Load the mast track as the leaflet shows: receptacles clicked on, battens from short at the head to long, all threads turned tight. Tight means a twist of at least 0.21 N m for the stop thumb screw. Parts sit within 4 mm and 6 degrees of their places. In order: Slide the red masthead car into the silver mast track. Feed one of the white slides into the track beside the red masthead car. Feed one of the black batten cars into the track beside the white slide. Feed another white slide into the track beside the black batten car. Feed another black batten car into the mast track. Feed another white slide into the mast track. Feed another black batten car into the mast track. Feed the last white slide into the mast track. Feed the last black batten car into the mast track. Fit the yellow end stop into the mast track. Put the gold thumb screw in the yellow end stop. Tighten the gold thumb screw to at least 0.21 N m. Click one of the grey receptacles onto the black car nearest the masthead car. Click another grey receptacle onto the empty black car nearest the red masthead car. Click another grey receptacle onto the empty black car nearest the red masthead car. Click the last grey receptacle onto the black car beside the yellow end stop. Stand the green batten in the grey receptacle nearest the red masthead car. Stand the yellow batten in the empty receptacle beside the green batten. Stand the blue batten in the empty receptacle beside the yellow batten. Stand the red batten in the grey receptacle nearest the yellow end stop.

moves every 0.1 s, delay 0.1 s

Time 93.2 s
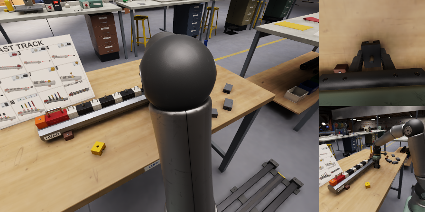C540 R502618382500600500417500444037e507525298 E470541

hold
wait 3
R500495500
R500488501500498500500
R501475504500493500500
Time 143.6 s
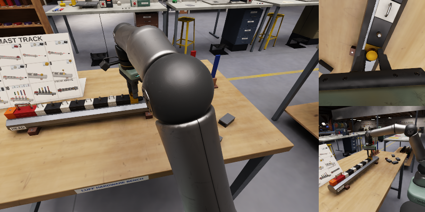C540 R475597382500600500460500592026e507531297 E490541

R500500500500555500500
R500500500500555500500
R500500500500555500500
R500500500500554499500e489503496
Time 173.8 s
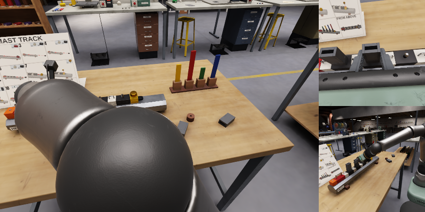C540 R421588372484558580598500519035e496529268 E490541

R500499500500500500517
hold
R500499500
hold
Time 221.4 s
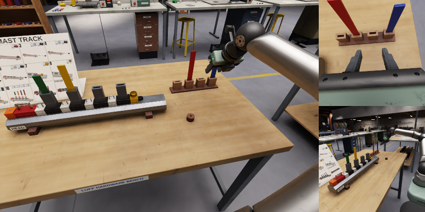C540 R562582407488579560598501520046e604558291 E490541

R529518538e501518528
R517515531e498514524
R508510521
R502505511
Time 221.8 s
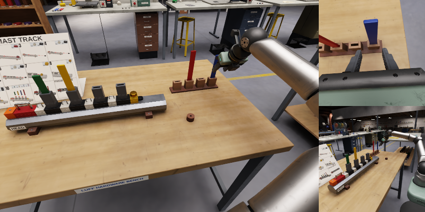C540 R573589422488579560598501520046e605566302 E490541

hold
hold
hold
hold
R499507506
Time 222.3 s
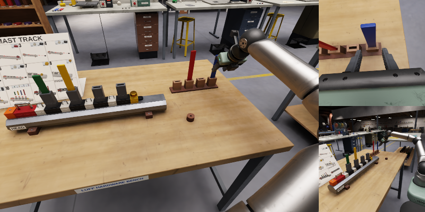C540 R573590424488579560598500519046e605567304 E490541

R497515512
R496523517
R496524519500500499500
R497520515
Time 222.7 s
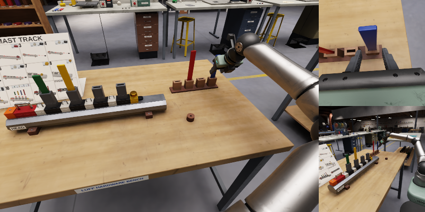C540 R573596428488579560598500519046e604570308 E490541

R498511508
R500504503
hold
R500500500
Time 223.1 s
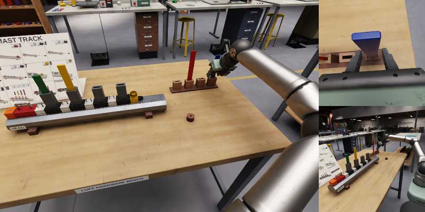C540 R572602433489579560598499519046e603572312 E490541

R500500500500500500460
R500500500500500500460
R500501500500500500460
R500501500500500500490
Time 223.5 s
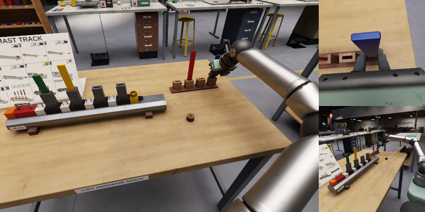C540 R572602433489579560598499519023e603572312 E490541

R500501500500500500490
R500501500500500500490
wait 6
R500496501
R500489501
R499479500
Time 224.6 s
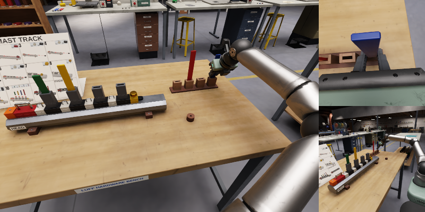C540 R572600433489579560598499519023e602571312 E490541

R499472499
R498467498
R495467495e492490501
R485469488
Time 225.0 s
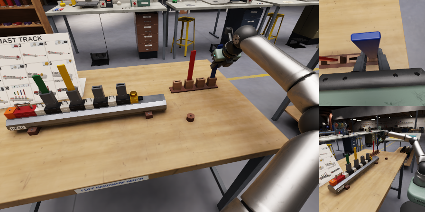C540 R571588432489579560598499519023e600567313 E490541

R476473481
R464476474
R456481472
R450485472e490480487
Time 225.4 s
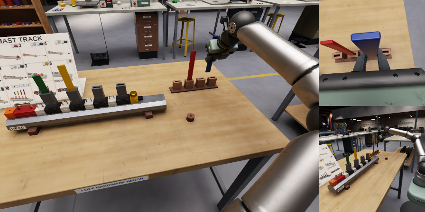C540 R555576422489579561598499519023e595557307 E490541

R449487473e488482490
R448488474e485481492
R446488474e482480493
R446489475e480481494
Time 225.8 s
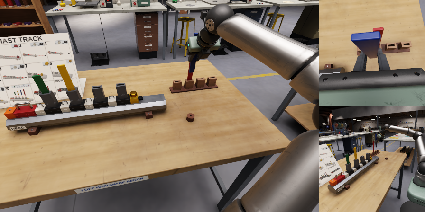C540 R535571411489579560598499519023e591551304 E490541

R447490475e478482496
R446491475e476482497
R445491475e473483498
R445492476e471484499
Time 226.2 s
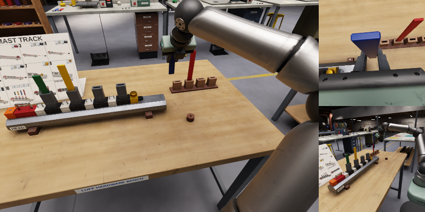C540 R512567400489579560598499519023e581542302 E490541

R444492477e469484500
R445493477e467485500
R445494478e465486500
R446495479e464488500
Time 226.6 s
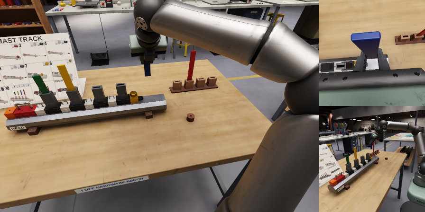C540 R487564390489579560598499519023e567535301 E490541

R446495479e463490501
R445496480e461492502
R444497481e460495505
R446501484e461500510
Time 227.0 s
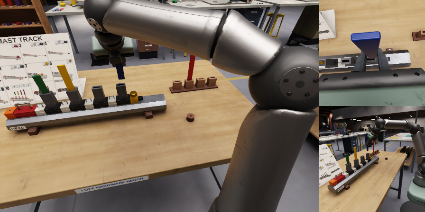C540 R463562381489579560598499519023e549530302 E490541

R450504488
R462506494
R477506498
R490504500
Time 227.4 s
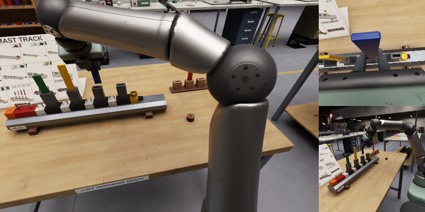C540 R444564377489579560598499519023e534531307 E490541

hold
R500499500500500501500
hold
hold
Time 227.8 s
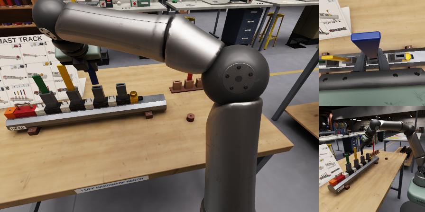C540 R442564377488579560598500519023e532532308 E490541

R501502500
R501504500
R501505500
R501506499
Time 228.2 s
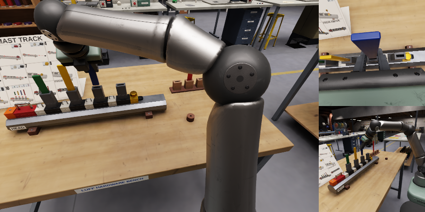C540 R442566377488579560598500519023e533532308 E490541

R500505499
R500505500
R500506500
R500506500
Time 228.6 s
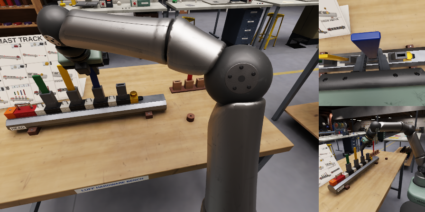C540 R443568377488579560598500519023e533532308 E490541

R500505500
R500505500
R500505500
R500505500
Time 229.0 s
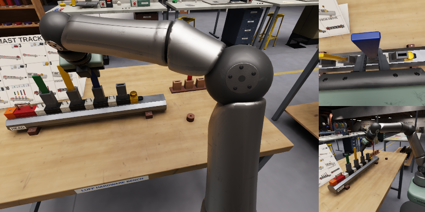C540 R442571377488579560598500519023e533532309 E490541

R500505500
R500505500
R500505500
R500505500
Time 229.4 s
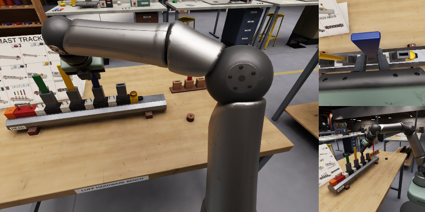C540 R442573377488579560598500519023e533532309 E490541

R500505500
R500506500
R500506500
R500505500
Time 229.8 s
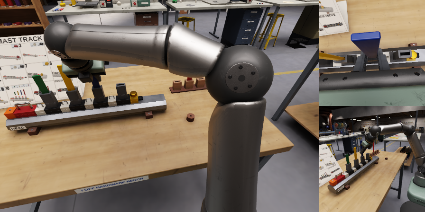C540 R442575377488579560598500519023e534532309 E490541

R501505500
R501505500
hold
hold
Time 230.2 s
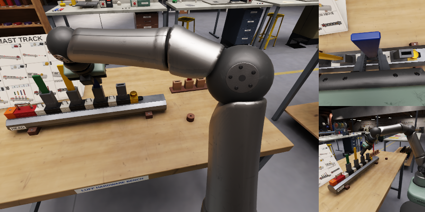C540 R443577377488579560598500519023e534532309 E490541

hold
R500500500500500500523
hold
hold
hold
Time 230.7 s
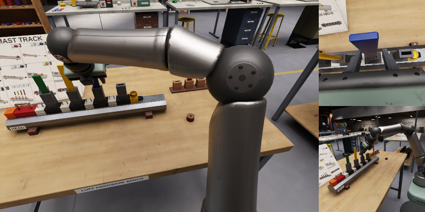C540 R443577377488579560598500519046e534532309 E490541

R500497498
R501492494
R504486487
R508479479
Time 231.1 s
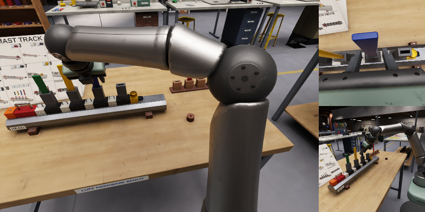C540 R443575375488579560598500519046e534532308 E490541

R518479475e520492481
R531485476e534497486
R545493484e546501490
R555499494e555508496
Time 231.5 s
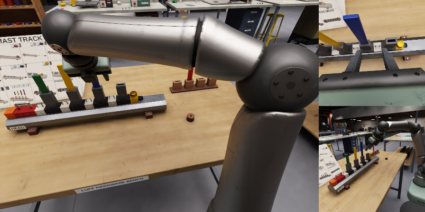C540 R456567364488579560598500519046e548529299 E490541

R562505505e557513496
R564508513e555517496
R561509517e551520499
R558511521e547522500
